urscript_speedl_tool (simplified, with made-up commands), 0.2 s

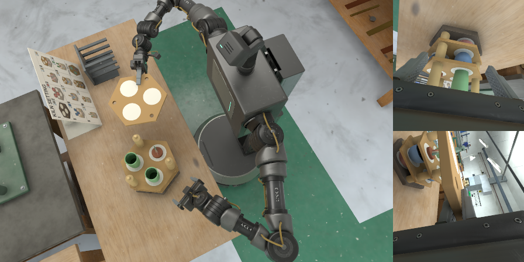R -285 1212 656, -1 5 -100, -1 -100 -5, 12. L -76 1291 180, -45 82 36, -62 0 -78, 110. Base. Camera 1495, -2 94 33, 100 2 0

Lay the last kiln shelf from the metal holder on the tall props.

right: speedl(in_tool([-0.007, 0.066, 0.232, -0.02, 0.74, 0.00]), a=5)
right: rq_move(255)
left: speedl(in_tool([0.000, 0.000, 0.000, 0.00, 0.00, 0.00]), a=5)
left: rq_move(0)
set_base([0.000, 0.000, 0.00])
